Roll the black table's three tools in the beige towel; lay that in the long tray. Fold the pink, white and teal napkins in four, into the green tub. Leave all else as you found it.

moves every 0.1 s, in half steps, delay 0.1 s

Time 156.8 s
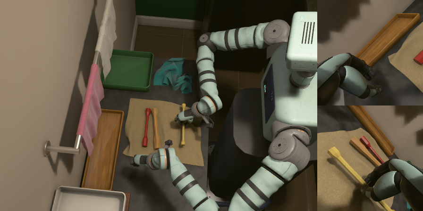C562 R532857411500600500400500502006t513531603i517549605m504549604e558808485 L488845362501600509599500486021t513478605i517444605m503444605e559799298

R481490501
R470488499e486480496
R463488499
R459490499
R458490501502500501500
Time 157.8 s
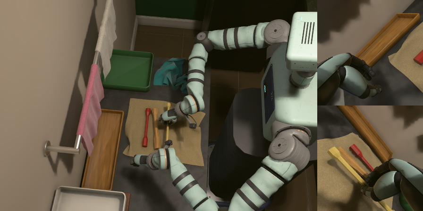C562 R514854410501600501400500502006t513531603i517549605m504549604e553801482 L488845362501600508599500486021t513478605i517444605m503444605e559799298

R459498499
R461500500502500501500e491486481
R461502500
R462506498503500502500
R463512499
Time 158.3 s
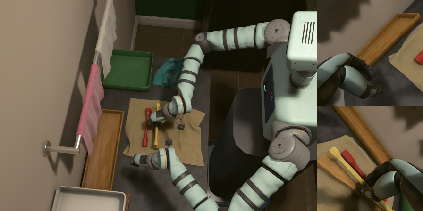C562 R502855409501600503400501501006t513531603i517549605m504549604e551798477 L488845362501600509599500486021t513478605i517444605m503444605e559799298

R474518501502500501500
R490522501502500501500
R499520502
R502514501
hold
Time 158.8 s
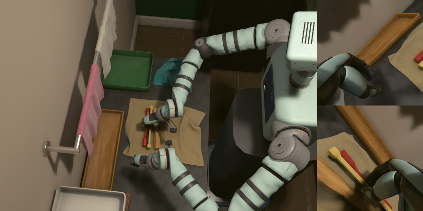C562 R495860409501600506400500501006t513531603i517549605m504549604e551800473 L488845362501600509599500486021t513478605i517444605m503444605e559799298

hold
hold
Rt500506498i500495499m500498500
Rt500503500i500498500m500499500
Rt500499500i500501500m500501500
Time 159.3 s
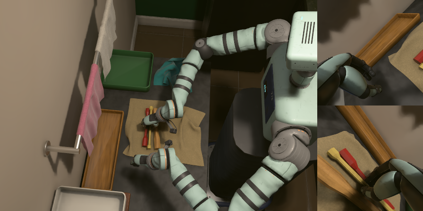C562 R495861409500600506400500501006t513531603i517549605m504549605e551800472 L488845362501600509599500486021t513478605i517444605m503444605e559799298

hold
Rt500499500i500502500m500502500
Rt500498500i500502500m500502500
Rm500502500
hold
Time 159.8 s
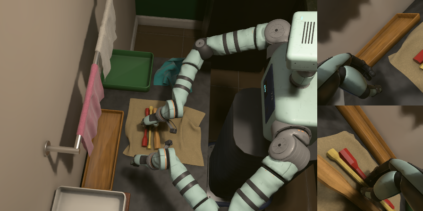C562 R495861409500600506400500501010t513529604i517551605m504551605e551800472 L488845362501600509599500486021t513478605i517444605m503444605e559799298

hold
hold
Ri500499500
R503494502t500497500i500502500m500503500 Lt500503500i500496500m500497500
R503482502497500501500t500492500i500507500m500507500 L502496504t500504500m500496500
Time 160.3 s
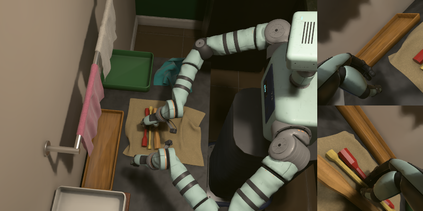C562 R495861409500600506400500501012t513528604i517552605m504552605e551800472 L488845362501600509599500486021t513478605i517444605m503444605e559799298

R501470505496500500500t500492500 L500496507
R498458511493502500500t500493500 L497496512497500501500
R496454519491504499500i500503501m500502501 L492498518495500501500
R492464533494504499500e495478532 L488502525495498501500
R484476546497504501500 L486504529
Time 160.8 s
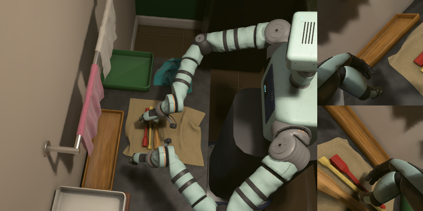C562 R495853411500600501400500503027t513520604i517559605m504559605e551798477 L486845364501600507599500486029t513481605i517440605m503440605e557799300

R482484550 L486504529497498501500
R481486552500502500500t500500501 L486504529
R480490551502504501500 L486506529499498502500e479502532
R479492548500504500500 L485506530499496502500
R476496549 L482508531497496501500
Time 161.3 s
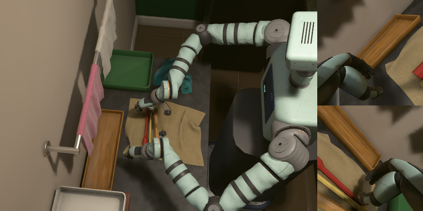C562 R489850424500600500400500506029t512519605i517560606m504560606e551794486 L482848371501600504599500488029t513482605i517440605m503440605e552801308

R474500548500502500500 L481510536
R472506544 L480512537496498502500
R470510540502502501500 L480512537496498502500
R474514533 L482512534497500501500
R479514525500502500500 L487508527497500501500
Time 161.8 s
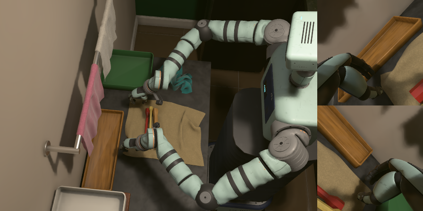C562 R481851436500600500400500508029t513519605i517560606m504560606e553793491 L476852381501600502600500491029t513482605i517440605m503440605e547803320

R483510518 L492506521
R490504513 L496502514499498502500
R497500505 L499498506
hold
hold
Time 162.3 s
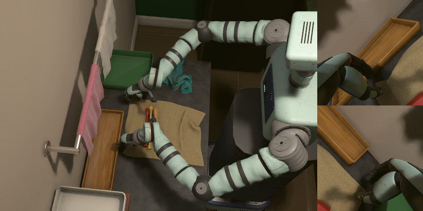C562 R477854440501600500400501509029t513519605i517560606m504560606e553794490 L473854386500600500600500491029t513482605i517440605m503440605e545804326

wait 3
R504496498 L501496498
hold
hold
R501504498 L503504502
R499512497499500502500 L502512504
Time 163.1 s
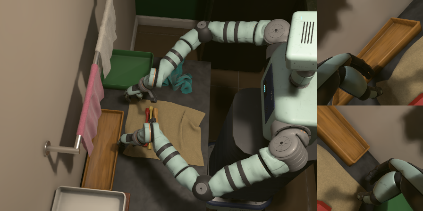C562 R477854440501600500400501509029t513519605i517560606m504560606e553794490 L473854385500600500600500491029t513482605i517440605m503440605e544804326

R499520495 L501520505499500502500
R500524493501498503500 L503524506501498503500
R500524493 L503524506
R500520493 L503522506
R500514496 L504516505499500502500
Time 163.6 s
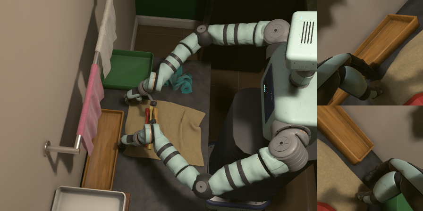C562 R476860439499600500400499508029t513519605i517560606m504560606e553797486 L473860387499600500600501492029t513482605i517440605m503440605e545807328

R502510497 L502510504
R504510498499498502500 L502508501
R503512499 L502510501
R502510501e497500489 L502510501
R502508501e496498491 L503508499
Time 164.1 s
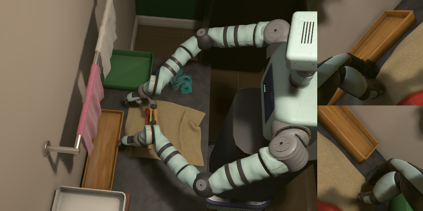C562 R476865438499600500400499507029t512519605i517560606m504560605e553800484 L473864388499600500600501492029t513482605i517440605m503440605e546809330

Rm500501500
Ri501500500
Rt500499500i501500499
hold
Rt500503500i500496500m500498500 Lt500497500i500503500m500503500
Rt500505500m500495500 Lt500494500i500505500m500505500
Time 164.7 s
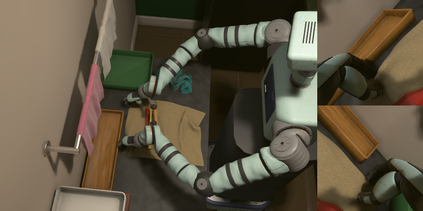C562 R476865438498600499400499507029t512519605i518560605m504560605e553799484 L473865388498600500600502492028t513481604i517440605m503440605e546809331

Ri500496500 Lm500505500
Rt500506500i500494500m500495500 Li500505500m500505500
Rt500506500i500494500m500495500 Lt500495500i500505500m500505500
Ri500495500 Lt500495500i500505500m500505500
Rt501507499i500494499m500495500 Lt500494500i500505500m500505500
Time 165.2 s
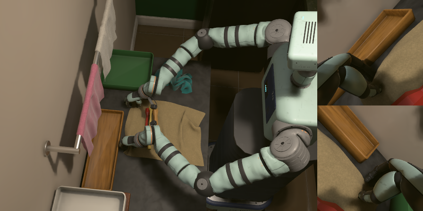C562 R476865437499600499400499507019t512522605i518553606m504553605e553799484 L473865388498600500600501492018t512477605i517447605m503447605e546809331

Rt501508499i500494499m500495500 Lt500493500i500505500m500505500
Ri500495500 Lt501493499i500505500m500505500
Rt500504499i500496500m500495500 Lt501498499i500506500m500505500
Rt500501499i500495500m500495500 Li500506500m500506500
Ri500494500m500495500 Li500506499m500506500
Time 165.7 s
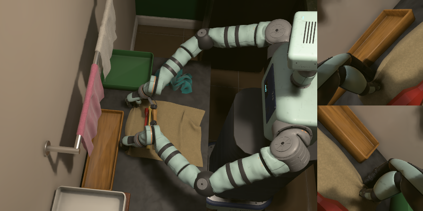C562 R476865438499600499400499507009t512526605i518547606m504547605e553799484 L473865388498600500600501492007t512473605i517454606m503454606e546809331

Rt500501500i500494499m500495500 Li500507498m500506500
Ri500493498m500494500 Lt501496499i500503499m500501499
Rm500496500 Lt501489497i499507497m501502498
Rt501509498i499494498m500498498 Lt502482495i499510496m501504497
Rt502516495i498490496m500497497 Lt502480494i499511495m501506497
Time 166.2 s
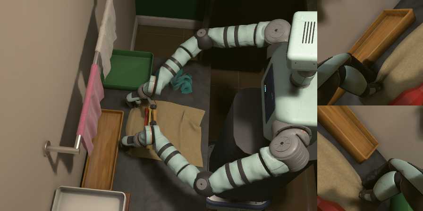C562 R475865437498600500400498507006t512523605i519543606m504541606e553799484 L473865387498600500600502492003t512474604i518459605m503458605e546809331

Rt503521494i498487495m500495497
Rt503519494
hold
Rt503519494i497489495m501493497 Lm500507497
hold
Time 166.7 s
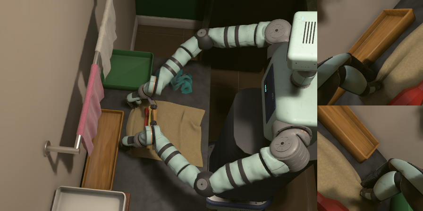C562 R476865437498600500400498507001t512527604i520540605m503541605e553799484 L473865387498600500600502492002t513473605i519459605m504458605e546809331

hold
R502500501i500488495 L502498501
R503496502 L502494501
R506488501500502500500 L504488500502500501500
R512480500 L508480498
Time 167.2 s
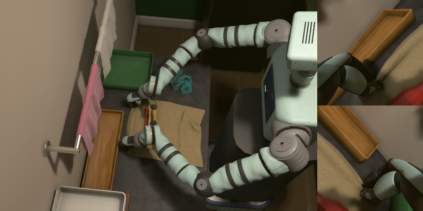C562 R476865437499600500400499507001t511527605i516540605m504541605e553799484 L473865387499600500600501492002t513473605i519459605m504458606e546809331

R514478499497500501500 L511476497503500499500
R514478499497500501500 L514476496503500499500
R514480499 L515480497502500501500
R515480497499500502500 L515484497
R517482498 L517484498501500503500
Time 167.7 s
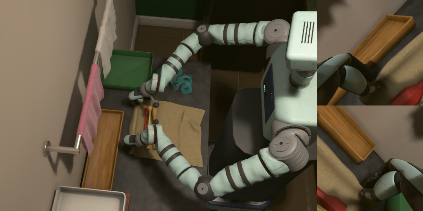C562 R478860437498600498400498508001t511527605i516540605m504541605e553797488 L475860387498600502600502492001t513472605i519458605m504458606e547808327

R519484499501500503500 L519484499
R520486498501500503500 L519484499e500494488
R520486498 L520486498499500502500
R519486499501500503500 L520486498500500504500
R520486498 L520486498
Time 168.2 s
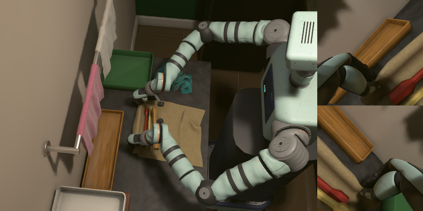C562 R483857437496600498400496508001t511527605i516540605m504541605e555797492 L480856387496600502600504492001t513472605i519458605m504458606e548808322

R522488499501500503500 L520488498501500503500
R521488500501500503500 L520488498
R520486498500500504500 L519486499501500503500
R520486498 L519486499500500504500
R519486499501500503500 L520484498
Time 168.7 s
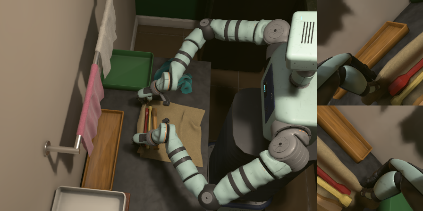C562 R488854436492600499401492508001t511527605i516540605m504541605e557797496 L484853386493600503599507492001t513472605i519458605m504458606e550809319

R517484498501500503500 L520484498501500503500
R518484497500500504500 L519484499501502503500
R519484499e502492508 L517484498500500504500
R519484499501500503500 L517484498
R517484498501500503500 L517484498501500503500
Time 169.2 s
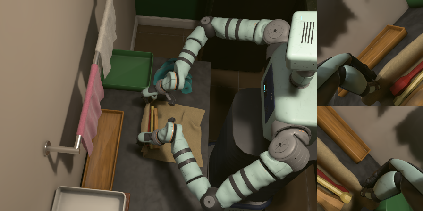C562 R492850436489599499401489508001t511527605i516540605m504541606e558796499 L489850386489599503599511492001t513472605i519458605m504458606e552809316

R515484497501500503500 L515486497501500503500
R514486499501500503500 L513486498
R512490500 L512488500499500502500
R507492500 L509492501
R504494500 L504494500
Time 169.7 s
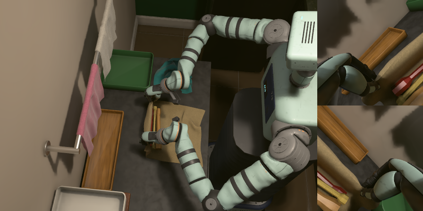C562 R496847436487599499401487508001t511527605i516540605m504541606e559796500 L492847385487599503599513492001t513472605i519458605m504458606e553809314

hold
hold
hold
hold
R503496499499500502500
hold
